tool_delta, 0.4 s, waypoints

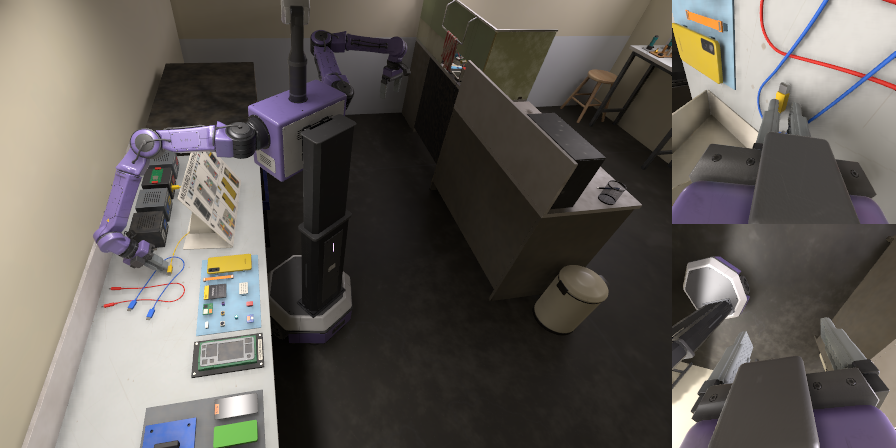R 305 828 1728, 0 100 0, 69 0 72, 94. L -574 1123 860, 56 82 12, -80 57 -17, 16. Base. Camera 1154, 4 71 70, 100 -6 0

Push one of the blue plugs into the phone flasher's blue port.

R500500500500500500500 L498485503445502506500 B500500500
